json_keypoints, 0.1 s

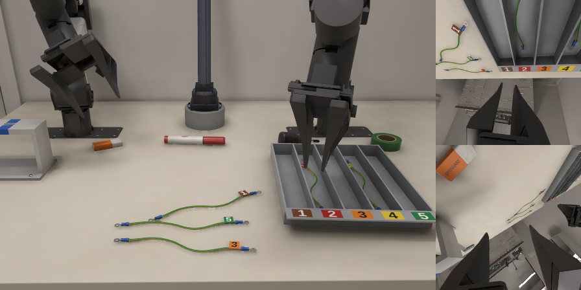R 213 -197 123, 59 46 -67, -18 88 45, 75. L 418 170 95, 52 -24 -82, 41 91 -1, 22. Camera 924 21 344, -92 1 -40, 1 100 0
{"right": {"points": [142.6, -251.4, 202.9, 221.9, -238.3, 102.0, 205.0, -154.9, 144.3]}, "left": {"points": [354.9, 198.9, 193.0, 426.3, 188.8, 94.8, 409.0, 150.7, 95.1]}}

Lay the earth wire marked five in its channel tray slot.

{"right": {"points": [142.5, -251.4, 202.9, 221.8, -238.3, 101.9, 205.0, -154.9, 144.3]}, "left": {"points": [363.6, 157.8, 189.6, 429.6, 134.5, 89.9, 405.0, 100.7, 90.3]}}
